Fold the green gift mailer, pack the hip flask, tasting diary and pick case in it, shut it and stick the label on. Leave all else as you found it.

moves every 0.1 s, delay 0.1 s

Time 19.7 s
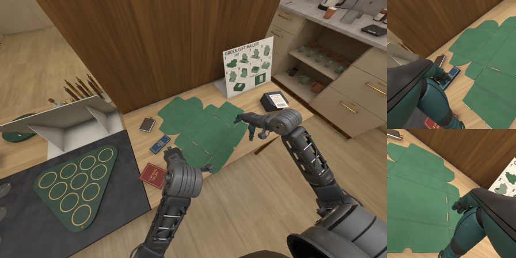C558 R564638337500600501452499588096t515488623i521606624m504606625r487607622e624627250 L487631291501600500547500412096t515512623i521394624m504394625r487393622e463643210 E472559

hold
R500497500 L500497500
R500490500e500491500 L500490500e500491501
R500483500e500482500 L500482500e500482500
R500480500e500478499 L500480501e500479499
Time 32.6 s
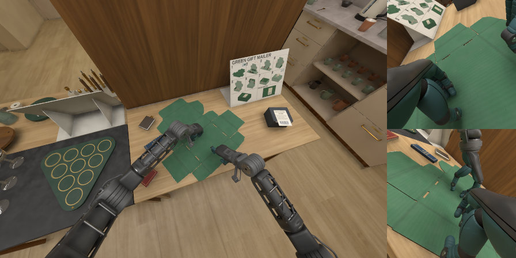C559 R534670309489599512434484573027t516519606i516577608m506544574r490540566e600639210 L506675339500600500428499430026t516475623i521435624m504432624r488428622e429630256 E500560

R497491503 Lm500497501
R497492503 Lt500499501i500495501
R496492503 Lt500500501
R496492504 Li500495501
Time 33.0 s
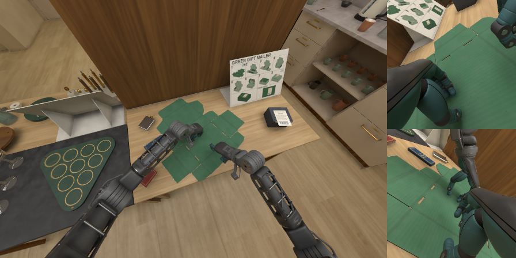C559 R532667311489599512434484573029t516517607i516577608m506544574r490540566e600640212 L506675340500600500428500430029t515477623i520435624m504431624r488428622e429630256 E500560

R497495503
hold
Lt500500501i500496501m500497501
hold
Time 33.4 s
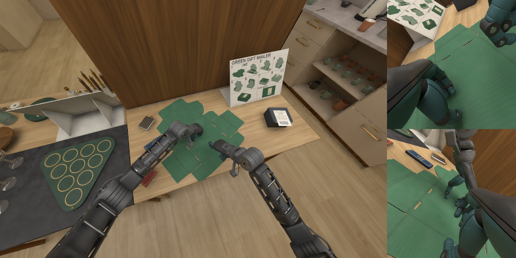C559 R530664313489599512434484573029t516517607i516577608m506544574r490540566e598640215 L506675340500600500428500430030t515477623i520433624m504431625r488428622e429630256 E500560

hold
hold
R501501497
R502501496
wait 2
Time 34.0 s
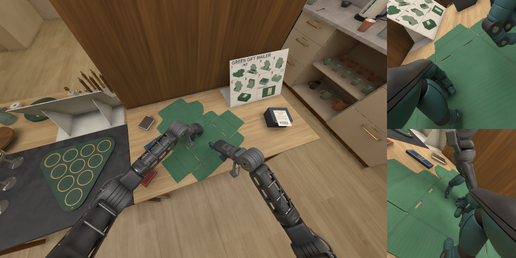C559 R531664312489599512434484573029t516517607i516577608m506544574r490540566e599640214 L506675340500600500428500430031t515478624i520432624m504430625r488428622e429630256 E500560

R502503496
R510511487 L498519494
R517519479 L498520494
R515522481 L499521494
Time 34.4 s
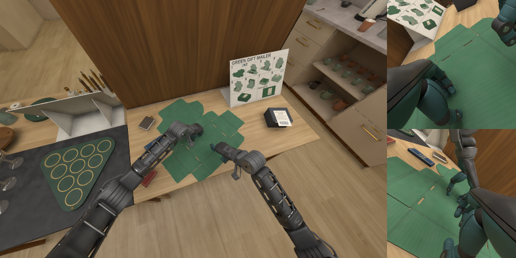C559 R535668308489599512434484573029t516517607i516577608m506544574r490540566e602639209 L506675340500600500428500430032t516478624i520432625m504430625r488428622e429630256 E500560

R510521488 L499522494t500499501
R505518493 L499523493t500498501i501497501
R503515495 Lt500496500i500498500m500499500
R501513497 L499523492
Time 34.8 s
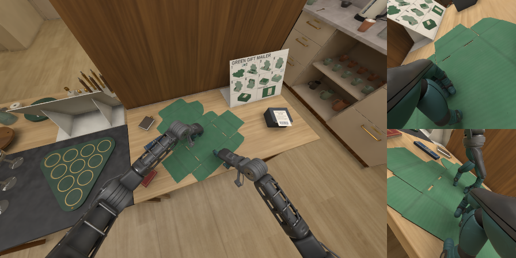C559 R537676305489599512434484573029t516517607i516577608m506544574r490540566e604638204 L506675340500600500428500430033t516479624i521432625m504430625r488428622e429630256 E500560

R500509498
R500505499 Lt500493500i500500501m500500501
R499503499 Lt501488499i500503500m500502500
R498502500 Lt501487499
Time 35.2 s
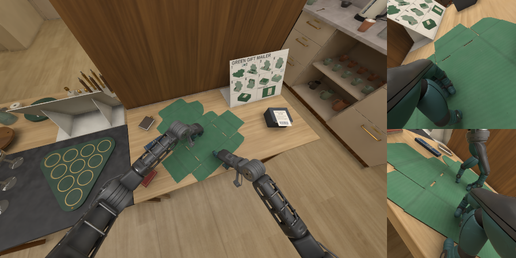C559 R537679306489599512434484573029t516517607i516577608m506544574r490540566e603638204 L506675340500600500428500430033t515479624i520432624m504430625r488428622e429630256 E500560

R498502500 Lt501488499m500501500
R498502500t500499500 Lt501491499i501500500m500499500
R498502501 Lt500494499i501499500
R497502501 Lt500495500
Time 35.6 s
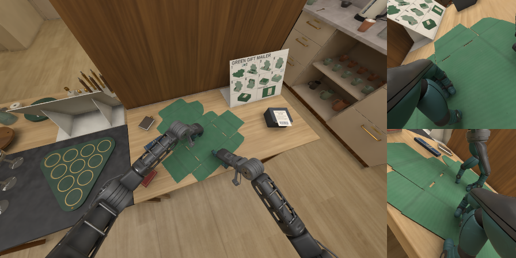C559 R536679307490599511434485573030t516516607i516577608m506544574r490540566e602639206 L506675340500600500428500430032t515478624i520432624m504431624r488428622e429630256 E500560

R497502501 Lt500496501i500498501m500498501
R497503501 Lt501493500i500499501m500499501
Rt500502500 Lt502491499i500500501
Rt499503499 Lt502492499
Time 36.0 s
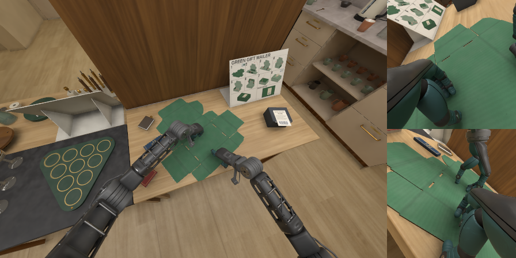C559 R535678308490599511434485573032t517514607i516577608m506544574r490540566e601639207 L506675340500600500428500430032t514479624i520433624m504431625r488428622e429630256 E500560

Rt499504499 Lt502493500i500498500m500499500
Lt502494500m500498500
R497503501t499505499 Lt502495500i500497500
R496502502 Lt502494500
R496501502t499505498 Lt502490500i501500501m500500501
R496500502t498506498 Lt502488499i501502500m500501500
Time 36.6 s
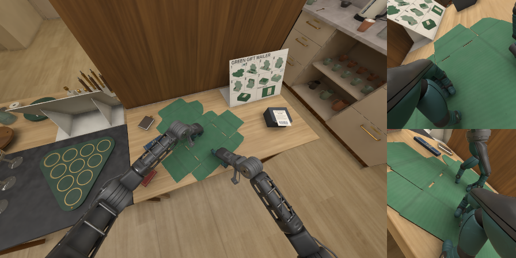C559 R535678308490599511434486573032t517514607i516577608m506544574r490540566e601639207 L506675340500600500428500430032t513479623i520433624m504430624r488428622e429630256 E500560

R496499502 Lt502487499
R496498502t498506498 Lt502488499i500501500
R496497502t499506497 Lt503491499i500500501
Rt499507497 Lt503493500i500499501m500499501
R496497503 Lt503495500i500498501
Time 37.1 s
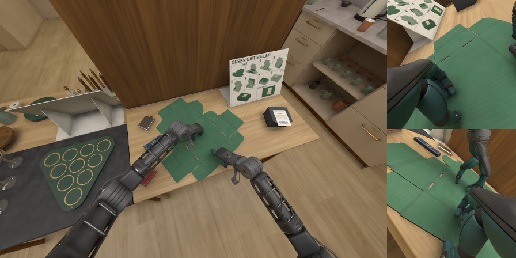C559 R535678308490599511434485573031t516515608i516577608m506544574r490540566e601639207 L507675340500600500428500430031t513478623i521434624m504431624r488428622e429630256 E500560

Rt499507496 Lt503495501i500496501
Lt503496501m500498501
Lt503497501
R495497503 Lt503498501i500495501
R495496503t498507495
R495495503e494502501
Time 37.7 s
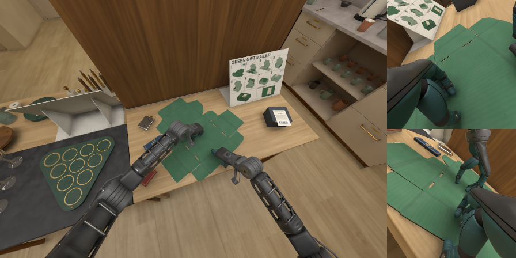C559 R535678307490599511434485573030t516516608i516577608m506544574r490540566e601639207 L507675340500600500428500430031t512479624i521434624m504431625r488428622e429630256 E500560

Re494503501
R494495504 Lt503499501
R494495504
R494494504
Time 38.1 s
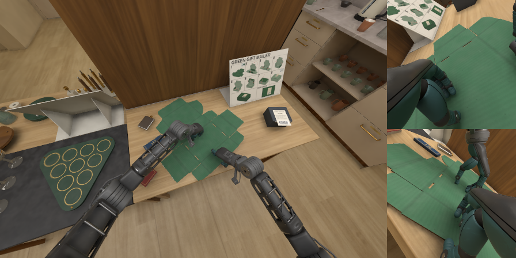C559 R535677307490599511434485574029t516517607i516577608m506544574r490540566e600640207 L507675340500600500428500430032t512479624i520433624m504431625r488428622e429630256 E500560

Rt499505495
R494494504
R494494504
R494493504
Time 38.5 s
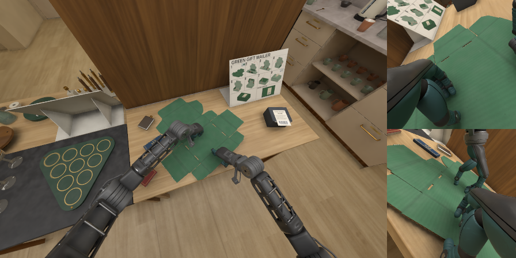C559 R535676308490599511434485573029t516517607i516577608m506544574r490540566e600639207 L507675340500600500428500430032t512479624i520433624m504431625r488428622e429630256 E500560

hold
Rt499504495
hold
hold
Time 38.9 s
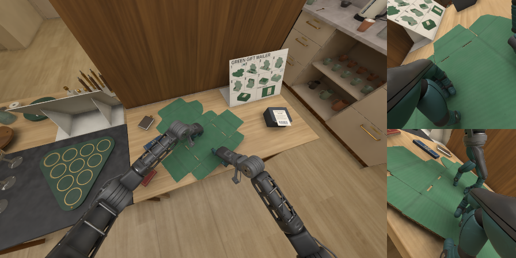C559 R535675308490599511434485573028t516517606i516577608m506544574r490540566e600639207 L507675340500600500428500430032t512479624i520433624m504431625r488428622e429630256 E500560

R493495504
R493493505
R492491505t499503496
R492489505
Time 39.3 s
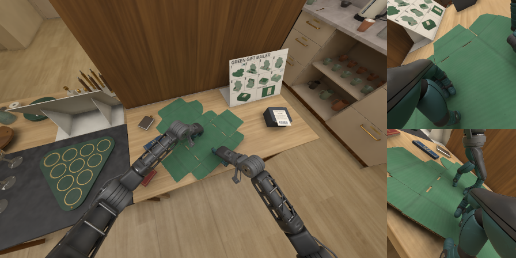C559 R535673308490599511434485574028t516517606i516577608m506544574r490540566e600639208 L507675340500600500428500430032t512479624i520433624m504431625r488428622e429630256 E500560

R491489506
R491489507
R491490507t499503497
R490491507
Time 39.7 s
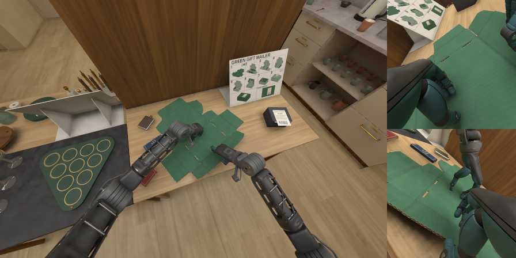C559 R534669309490599511434485573028t516517606i516577608m506544574r490540566e600639210 L507675340500600500428500430032t512479624i520433624m504431625r488428622e429630256 E500560

R490492507t499502497
R490493507
R490495507
R490496507
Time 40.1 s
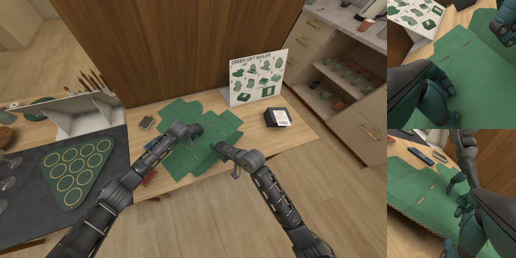C559 R532665312490599511434485573028t516518606i516577608m506544574r490540566e598640214 L507675340500600500428500430032t512479624i520433624m504431625r488428622e429630256 E500560

R492499505t498501497
hold
Rt499500498
Rt499499498
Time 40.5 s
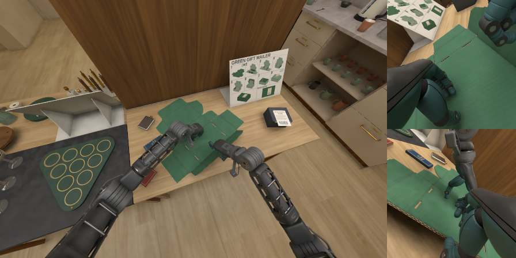C559 R531663313490599511434485573027t516519606i516577608m506544574r490540566e598640215 L507675340500600500428500430032t512479624i521433624m504431625r488428622e429630256 E500560

Rt500498501
Rt501497504i500503506m500500504r500500501
Rt500491512i500512514m499505522r500498513
Rt500483517i502522516m498528544r499507537
Rt497480512i504523509m498551543r497544553
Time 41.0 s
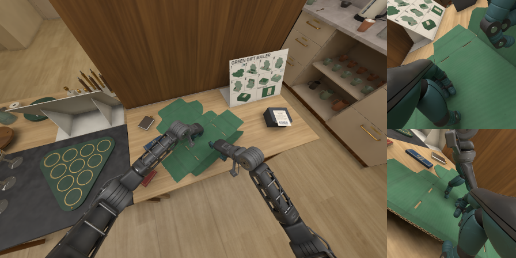C559 R531663313490599511434485573038t516510611i516583615m506544582r490539570e598640215 L507675340500600500428500430032t512479624i521433624m504431625r488428622e429630256 E500560

Rt498487505i505513502m499551526r498561541
Rt501491500i504505499m500531508r499551516
Rt501496500i502501500m500517501r500524500
Rm500509499r500513498
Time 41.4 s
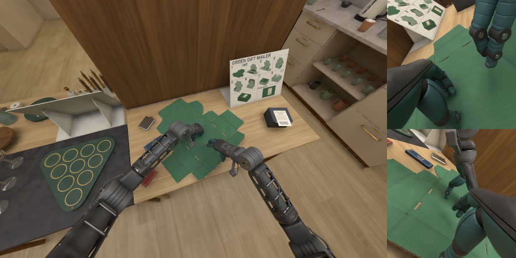C559 R530664313489599512434484573096t515489623i521605624m504598626r488594624e597640215 L507675340500600500428500431032t513479624i521433625m504431625r488428622e429630256 E500560

R501501497
R502500496t500506501i500492501m500495499r500495499
R507494490503500503500t500516501i500488501m500488500r500490499
R512489484506500505500t500516501i500486500m500488500r500490499
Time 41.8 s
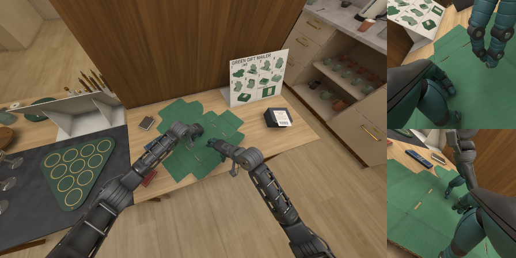C559 R530664313489599512434484573096t515489623i521603625m504605625r488604622e598640215 L507675340500600500428500431032t513479624i521433625m504431625r488428622e429630256 E500560

R515487481507500506500t500513500i500488500m500488500r500488500
R514488482507500507500t500512500i500488500m500488500r500487500
R511495484508500508500t500514500i500487500m500488500r500487500
R509502486509499508500i500488500m500488500r500488500
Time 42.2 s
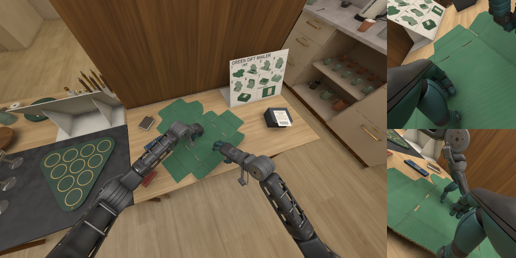C559 R536658307479595523436469571060t515510624i521584625m504586625r488585621e606636200 L507675340500600500428500431033t513479624i521432625m504430625r488428622e429630256 E500560

R508507489509499509500t500503500i500495500m500494500r500495500
R507510491510500509500t500502500i500497500m500495500r500495500
R506513492509500508500i500498500m500499500
R505513492507500507500t500512498i500492499m500497499
